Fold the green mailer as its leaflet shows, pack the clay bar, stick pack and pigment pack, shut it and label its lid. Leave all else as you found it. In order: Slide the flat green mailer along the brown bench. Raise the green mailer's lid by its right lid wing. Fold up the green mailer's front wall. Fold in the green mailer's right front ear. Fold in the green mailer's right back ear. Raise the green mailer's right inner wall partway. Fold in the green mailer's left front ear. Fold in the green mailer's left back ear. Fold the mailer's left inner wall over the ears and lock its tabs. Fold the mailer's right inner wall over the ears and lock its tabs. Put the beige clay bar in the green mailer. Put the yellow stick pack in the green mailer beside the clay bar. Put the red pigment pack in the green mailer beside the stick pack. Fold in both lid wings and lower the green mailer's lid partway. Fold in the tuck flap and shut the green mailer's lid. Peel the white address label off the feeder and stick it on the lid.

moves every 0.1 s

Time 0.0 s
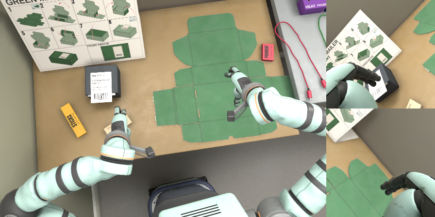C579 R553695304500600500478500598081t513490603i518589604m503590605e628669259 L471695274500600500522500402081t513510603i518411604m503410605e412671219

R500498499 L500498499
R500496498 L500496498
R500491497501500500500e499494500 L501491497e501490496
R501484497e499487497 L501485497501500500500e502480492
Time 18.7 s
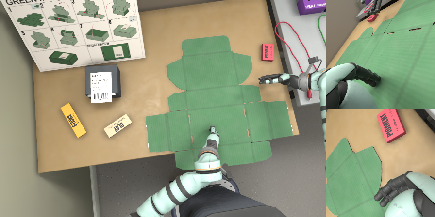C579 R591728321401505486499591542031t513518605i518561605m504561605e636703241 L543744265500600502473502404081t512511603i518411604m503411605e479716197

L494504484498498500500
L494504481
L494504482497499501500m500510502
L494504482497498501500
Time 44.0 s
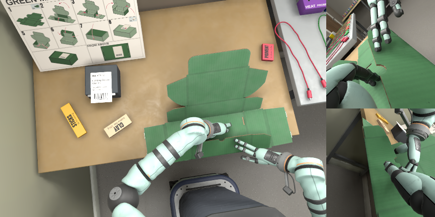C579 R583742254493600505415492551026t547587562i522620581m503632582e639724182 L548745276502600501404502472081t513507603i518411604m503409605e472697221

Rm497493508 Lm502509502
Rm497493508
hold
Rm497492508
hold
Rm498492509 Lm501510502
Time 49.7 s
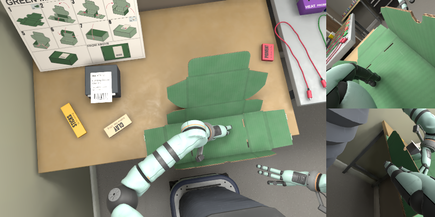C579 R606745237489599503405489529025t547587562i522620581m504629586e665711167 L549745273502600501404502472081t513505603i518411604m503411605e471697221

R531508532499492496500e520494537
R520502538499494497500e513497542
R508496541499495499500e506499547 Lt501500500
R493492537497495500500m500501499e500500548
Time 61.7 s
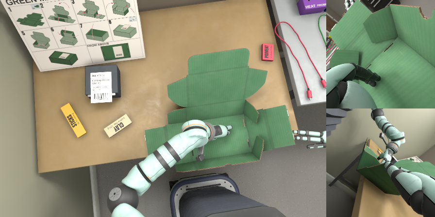C579 R631729268469595504406468514025t547587562i522621581m503629585e678702195 L549744274502600501404502472081t513506603i518411604m503410606e471697221

R509467506499496494500 L503494500t500504501
R485467509499495493500 L495481498500499501500
R466474510500494494500 L483470495m500501499
R455479511500494495500e491496537 L466476490500498500500
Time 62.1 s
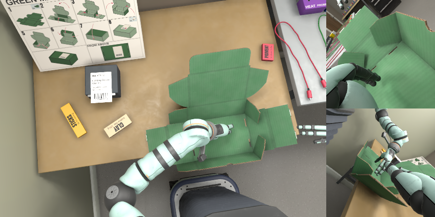C579 R627717273477597501403477507025t547587562i522621581m503629585e682693206 L547737273500600500405501470081t513510603i518411604m503409606e468693222

R452483512500495495500e485499541 L453488486500497499500
R451484512500495495500e482497543 L449494485500497498500
R454485511500495495500e480496542 L449495485500498499500
R471490507 L449495486500498499500
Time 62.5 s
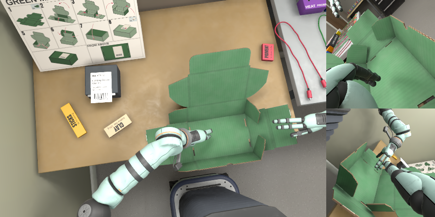C579 R607711278486599499401486499025t547587562i522621581m503629585e675691224 L526733267502600501406502466081t513510603i518411604m503410605e451689209

L452495486500498499500
L471496490
hold
hold
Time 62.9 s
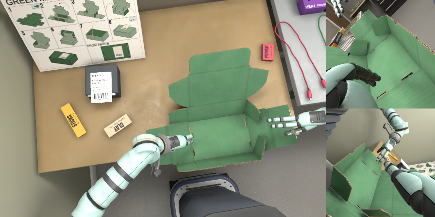C579 R604710278486599500401486499025t547587562i522621581m503629585e674691226 L513732263503600502406504465081t513510603i518411604m503410605e443685200

hold
L500500500500499500500
hold
R499498498 L500498498500500500500
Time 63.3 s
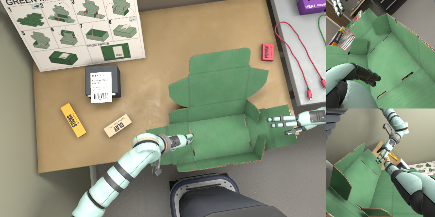C579 R604710279486599499401486499025t547587562i522621581m503629585e674691226 L513733264503600501407503464081t513510603i518411604m503410605e443685200

R499498497
L500499499
hold
hold
hold
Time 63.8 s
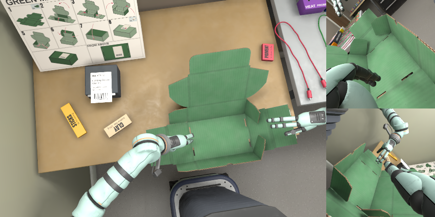C579 R604710278486599499401486499025t547587562i522621581m503629585e674691226 L513732263503600501407503464081t513510603i518411604m503410605e443685201

Lt504498501i500498499
Lt528480501i501492497m500493499
Lt548454491i503479487m500482496
Lt545432474i504471480m500471488
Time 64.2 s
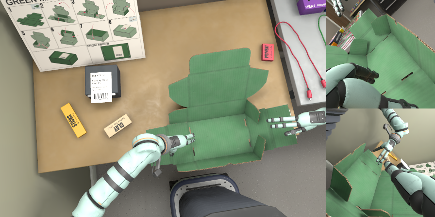C579 R604710278486599499401486499025t547587562i522621581m503629585e674691226 L513732263503600501407503464073t550484602i519400599m503398603e443685201

Lt515424461i504476480m500473486
Lt490441466i502486487m500482488
Lt481466479m500491492
Lt490488492i501496495m500494494
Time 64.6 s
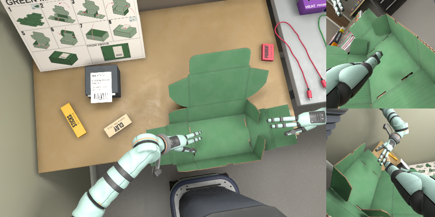C579 R604710278486599499401486499025t547587562i522621581m503629585e674691226 L513732263503600501407503464025t552416564i522382585m503375589e443685201

Lt492495499i501497497
Rt503499501i500498502m500500501
Rt516484510i498492509m500495506 Li500498497
Rt518460525i497485514m500484513 Lt498499499i500498497
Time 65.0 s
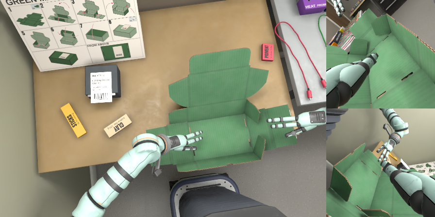C579 R604710278486599499401486499029t556580566i522617586m503627589e674691226 L513732263503600501407503464025t547413563i523380582m503372586e443685201

Rt500436538i496473520m500469518 Li500499499
Rt464423534i497479514m500468514
Rt454437520i498484509 Li500501501
Rt463461505i499492504m500488502
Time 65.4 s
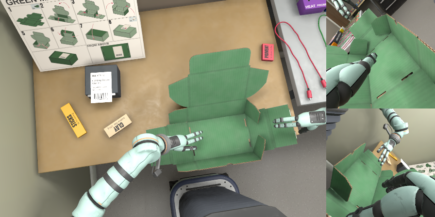C579 R604710278486599499401486499078t528502606i518593603m503593605e674691226 L513732263503600501407503464024t546413562i523379582m503372586e443685201

Rt482480497
Rt492491498
R489499499500499499500t493496499 L491501492500499500500
R469499497500499497500 L477505479500497500500
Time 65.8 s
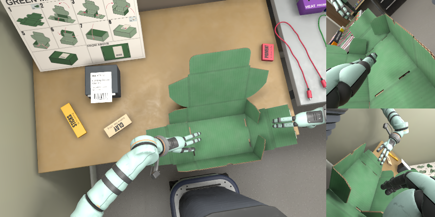C579 R600710278487599499401487498081t515489603i518590604m503590605e673691227 L510733261503600501407503463024t546413562i523380582m503372586e442684199

R455499496500500495500 L466508469500496499500
R451500495501500495500e471505525 L463510466501496499500
R452503495501500496500e467508522 L464510466501496499500
R455507495500500497500e467509519 L466509467500496500500e488485459
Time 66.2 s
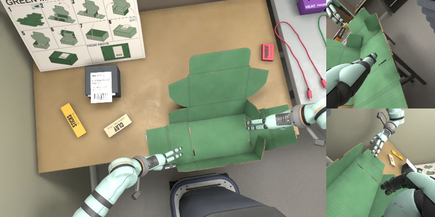C579 R579712276495600499400495498081t513489603i518590604m503590605e661693237 L494738246505600503410505457024t546413562i523380582m503372586e434678180

R458513494500500497500e467510515 L473510466499496500500
R460519494501500497500e467513510 L485511464500496499500
R464524494501500498500e468515504 L498512461500495499500
R469528495500500498500e471517498 L510513458500494499500
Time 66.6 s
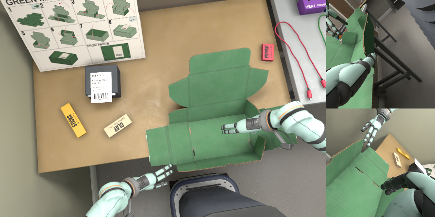C579 R562722274499600499400499497081t513489603i518590604m503590605e647699242 L490744230506600503413506450024t546413562i523380582m503372586e432673164

R476533497 L513509466501496499500
R484539498 L507503484
R490540500
R494536501
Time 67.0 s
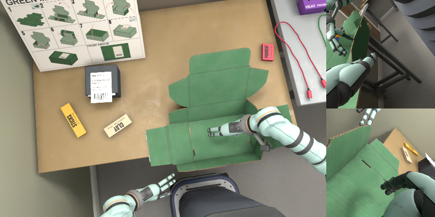C579 R555738274500600499400500497081t513489603i518590604m503590605e637706238 L492745224506600504415507448024t546413562i523380582m503372586e432672157

R497527500 L501499500
R500519499
R501511499
hold
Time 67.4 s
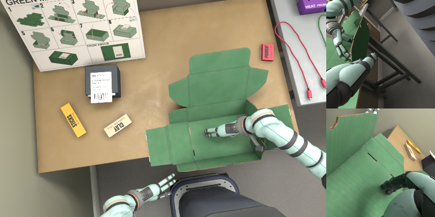C579 R554745274499600500400499497081t512489603i518590604m503590604e636709235 L492745223506600504415507449024t546413562i523380582m503372586e432672157

L501499500
hold
Rm500499502
hold
hold
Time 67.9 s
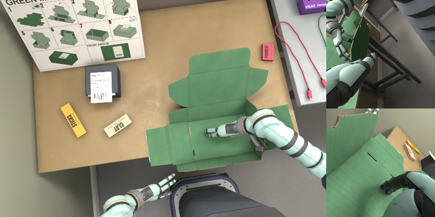C579 R554745274498600500400498497081t512489603i518590604m503590605e636709234 L492746223506600504415507449024t546413562i523380582m503372586e432672157

Rt501501500 L500499500
hold
L500499501
Rm500499502
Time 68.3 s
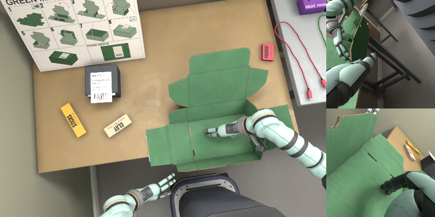C579 R554745274498600500400498497081t513489603i518590604m503590605e636709234 L492746224506600504415507449024t546413562i523380582m503372586e432672158

hold
hold
R501505499
hold
hold
Rt500502500
hold
hold
Rt500502500
Rt500502501
Rt501503501
Rt501504501
Rt501505501m501499501
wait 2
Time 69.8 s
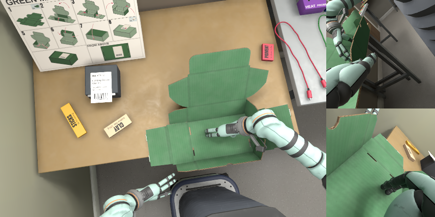C579 R554745274498600500400498498081t513493603i518590604m504590605e636709234 L492746224506600504415507449024t546413562i523380582m503372586e432672158

hold
Rt500503500
hold
Rm500499501
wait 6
Rm500498501
hold
L506501502
L521506508
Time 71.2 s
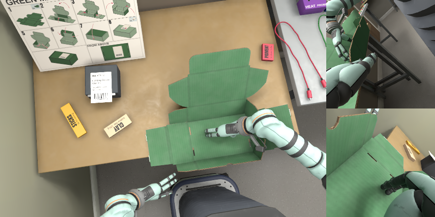C579 R554745274498600500400498497081t513493603i518590604m503590605e636709234 L494747224506600504415507449024t546413562i523380582m503372586e433674158

L526507517
L511499529500502500500
L499491536499504500500
L503488536496505498500
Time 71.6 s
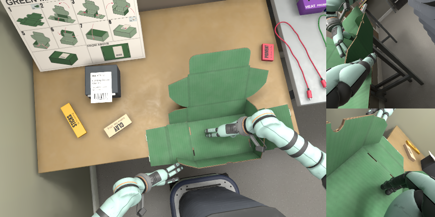C579 R554745274498600500400498497081t513493603i518590604m503590605e636709234 L499746237507600502412507452024t546413562i523380582m505372587e435682169

L512488533494505496500
L520490528491506495500
L526492522489508495500m498498498
Rm501498502 L528495515488510495500
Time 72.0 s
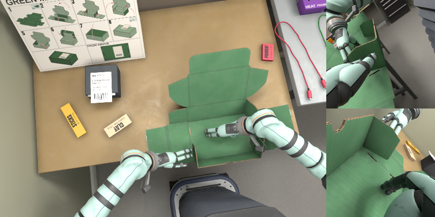C579 R554745274498600500400498497081t513493603i518590604m503590605e636709234 L508743248513598486408507462024t546413562i523380582m503373587e439686187

L528499507487511495500
L525503498486510495500m500498498
L513502498490508497500i500499499m501500500
L489495508500504500500
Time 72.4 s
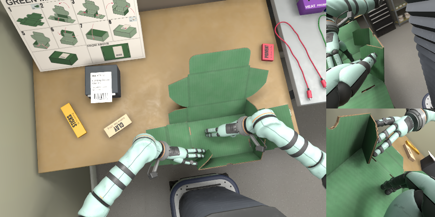C579 R554745274498600500400498498081t514493603i518590604m504590605e636709234 L516743249515594468404507474025t546413562i522380582m504371585e446690200

Rm500498501 L469489516507501503500
L460489517509500506500
L460492517509500508500
Rt499502501 L462495518509501510500
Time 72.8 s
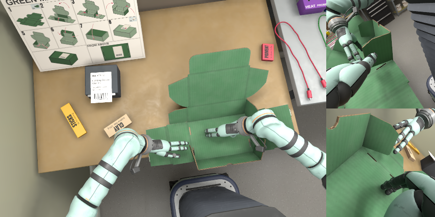C579 R554745274498600500400498498081t513493603i518590604m504590605e636709234 L498740257506598481403501475025t546413562i522379581m504371586e442684198

L465497522508501510500
L470500528507501508500
L476503533506501507500
L480504537506500507500
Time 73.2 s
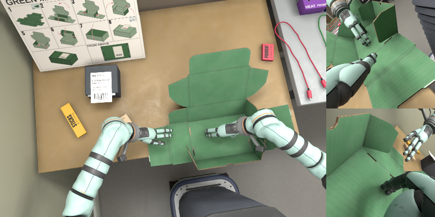C579 R554745274498600500400498498081t513493603i518590604m503590605e636709234 L485741270494599491403492476025t546413562i522379581m504371586e442681203

L485506539505500507500
L492508539504501506500
L504510535504501505500
L520514525
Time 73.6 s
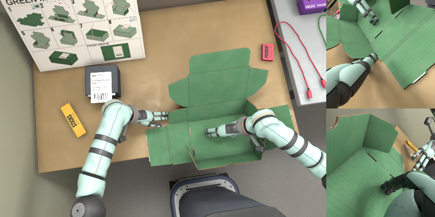C579 R554745274498600500400498498081t513493603i518590604m504590605e636709234 L483745286487599496404486476025t546413562i522379581m504371586e451683215

L526510509
Rm500499501 L517496487
L510485471501500499500
L513483469501500496500
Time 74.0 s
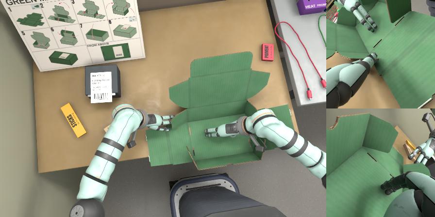C579 R554745274498600500400498498081t513494603i518590604m503590605e636709234 L491743280487599497404487476025t546413562i522380582m504371586e450684212

L520486474501500493500
L526491476501501491500
L530496481502502490500i502499499
L532501492502501491500
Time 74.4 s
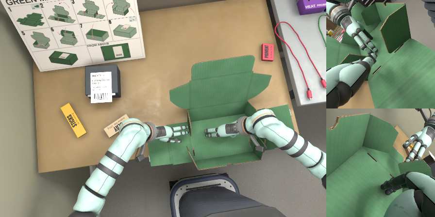C579 R554745274498600500400498498081t513494603i518590604m503590605e636709234 L503740271500600501403500477024t546413562i523379581m503372587e446686205

L531505503501500493500
L527509511501498495500i500501500m501498498
Rt500501500 L514506508500497497500
L490495492i499500500
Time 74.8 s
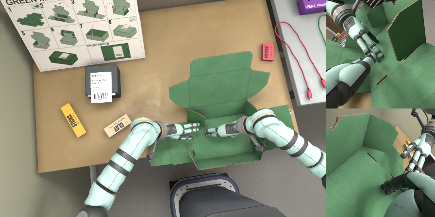C579 R554745274498600500400498498081t513494603i518590604m504590605e636709235 L511743274507600501404507474025t546413562i523380581m504371585e451691207

L472488479501499499500m499499499
L465491474501497498500m499499499
L464497472501495497500m499500500
L466502471501494497500
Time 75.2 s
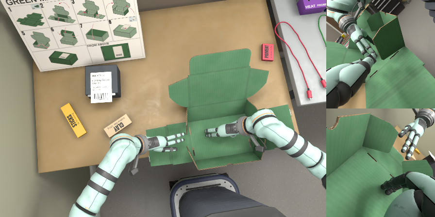C579 R554745274498600500400498498081t513493603i518590604m503590605e636709234 L496740262510599504406511469025t546413562i522379581m503370585e441687193

L469504469501493496500m500501501
L474506465502492495500
L480508462502490494500
L485509460503489494500
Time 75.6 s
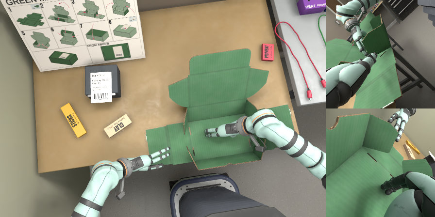C579 R554745274498600500400498498081t513493603i518590604m503590605e636709234 L486743246517598509412520456025t546413562i522379581m503371585e436683172

L489511458504488494500
L491512457503487493500
L491516459503488493500
L493523465503491495500
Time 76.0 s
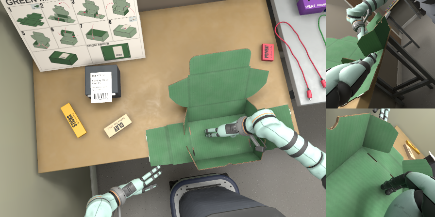C579 R554745274498600500400498498081t513493603i518590604m503590605e636709235 L481750228525595519424531443025t546413562i522379581m503371585e439683147

L495530476503495497500
Rm500499502 L497534492501497498500
L498530509500499499500
L498516527
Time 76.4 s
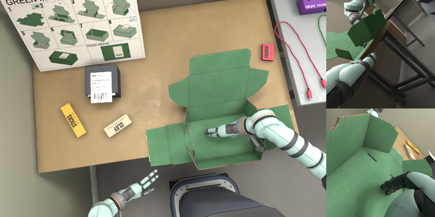C579 R554745274498600500400498498081t513493603i518590604m503590606e636709234 L480763227527594522427535441025t546413562i522379581m504371585e447694142

Rm501499501 L498503533
Rt501501500 L499499520
hold
hold
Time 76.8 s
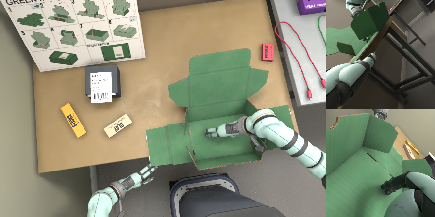C579 R554745274498600500400498498081t513493603i518590604m504590605e636709234 L480764235527594521427534441025t546413562i522379581m503371585e447697150

hold
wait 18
Rm500499500
hold
hold
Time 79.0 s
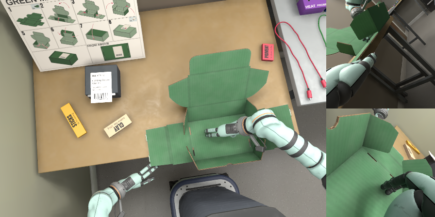C579 R554745274498600500400498498081t513493603i518590604m503590605e636709235 L479764235527594521427534441025t546413562i522379581m503371585e447697150

Le505505497
Le514513493
Rm500499502 Le521519492
Le524521493
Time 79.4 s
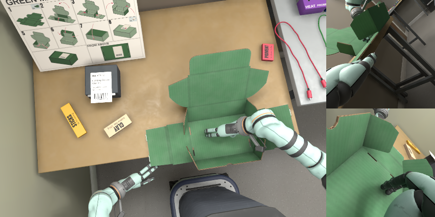C579 R554745274498600500400498497081t513493603i518590604m503590604e636709235 L479764235527594521427534441025t546413562i522379581m504371585e452702147

Le518515495
hold
hold
hold
hold
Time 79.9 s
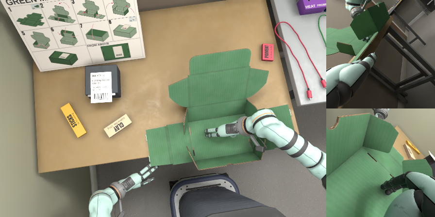C579 R554745274498600500400498497081t513493603i518590604m503590605e636709234 L479764235526594521427534441025t546413562i522379581m504371585e457706146

hold
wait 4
L501483500
L503467501
L506459506500503500500
